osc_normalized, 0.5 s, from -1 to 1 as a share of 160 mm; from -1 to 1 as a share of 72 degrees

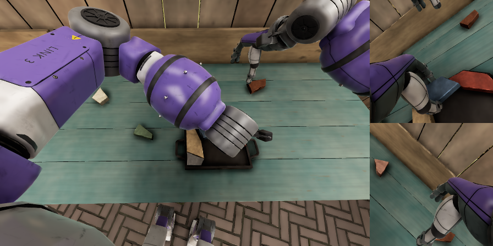R 565 -60 170, 2 1 -100, 88 48 2, 86, tips 15 -4 124, 23 97 126, 7 97 125, -10 40 66. L 389 -11 59, 2 0 -100, -95 -32 -2, 44, tips 16 -15 124, 24 -74 125, 6 -75 125, -10 -44 55. Base. Head 15 60. Camera 151 17 475, 48 13 -86, 26 -97 0

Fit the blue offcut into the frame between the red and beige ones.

[0.000, 0.000, 0.000, 0.000, 0.000, 0.000, -0.81, 0.000, 0.000, 0.000, 0.000, 0.000, 0.000, 0.000, 0.000, 0.000, 0.000, 0.000, 0.000, 0.002, -0.005, -0.112, 0.001, -0.001, 0.009, 0.39, 0.000, 0.000, 0.000, 0.000, 0.000, 0.000, 0.000, 0.000, 0.000, 0.000, 0.000, 0.000, 0.000, 0.000, 0.000, 0.000, 0.000]
